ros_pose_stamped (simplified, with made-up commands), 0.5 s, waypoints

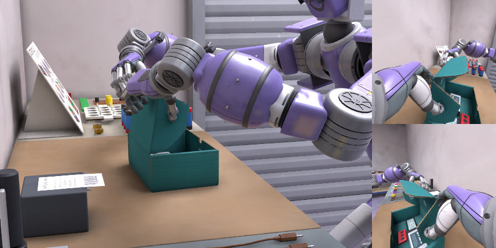R 572 -109 995, -26 59 -76, 67 68 30, 63, tips 14 7 124, 20 85 125, 4 84 126, -13 84 122. L 571 81 995, -25 -59 -76, -68 67 -30, 63, tips 14 -6 124, 21 -84 126, 4 -84 125, -12 -84 122. Base. Camera 767 1182 1197, -22 -95 -21, -97 23 -1
right_pose: {position: {x: 0.5722, y: -0.1092, z: 0.9946}, orientation: {x: -0.312, y: -0.886, z: -0.252, w: 0.235}}
right_gripper: {position: 0.0630}
right_thumb: {thumb_x: 0.0142, thumb_y: 0.0067, thumb_z: 0.1241}
right_index: {index_x: 0.0205, index_y: 0.0851, index_z: 0.1255}
right_middle: {middle_x: 0.0039, middle_y: 0.0845, middle_z: 0.1255}
right_ring: {ring_x: -0.0127, ring_y: 0.0844, ring_z: 0.1216}
left_pose: {position: {x: 0.5713, y: 0.0811, z: 0.9946}, orientation: {x: 0.319, y: -0.883, z: 0.252, w: 0.233}}
left_gripper: {position: 0.0628}
left_thumb: {thumb_x: 0.0139, thumb_y: -0.0063, thumb_z: 0.1243}
left_index: {index_x: 0.0211, index_y: -0.0840, index_z: 0.1256}
left_middle: {middle_x: 0.0042, middle_y: -0.0843, middle_z: 0.1255}
left_ring: {ring_x: -0.0124, ring_y: -0.0845, ring_z: 0.1216}
base: {forward: 0.0000, left: 0.0000, turn_left: 0.000}

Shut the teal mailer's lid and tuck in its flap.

right_pose: {position: {x: 0.5299, y: -0.0989, z: 0.9712}, orientation: {x: -0.238, y: -0.916, z: -0.324, w: 0.015}}
right_gripper: {position: 0.0352}
right_thumb: {thumb_x: 0.0150, thumb_y: 0.0175, thumb_z: 0.1243}
right_index: {index_x: 0.0205, index_y: 0.0781, index_z: 0.1255}
right_middle: {middle_x: 0.0040, middle_y: 0.0782, middle_z: 0.1253}
right_ring: {ring_x: -0.0127, ring_y: 0.0759, ring_z: 0.1217}
left_pose: {position: {x: 0.5295, y: 0.0693, z: 0.9714}, orientation: {x: 0.248, y: -0.913, z: 0.323, w: 0.010}}
left_gripper: {position: 0.0583}
left_thumb: {thumb_x: 0.0158, thumb_y: -0.0115, thumb_z: 0.1243}
left_index: {index_x: 0.0210, index_y: -0.0842, index_z: 0.1256}
left_middle: {middle_x: 0.0043, middle_y: -0.0842, middle_z: 0.1255}
left_ring: {ring_x: -0.0124, ring_y: -0.0845, ring_z: 0.1217}
base: {forward: 0.0001, left: 0.0000, turn_left: 0.000}
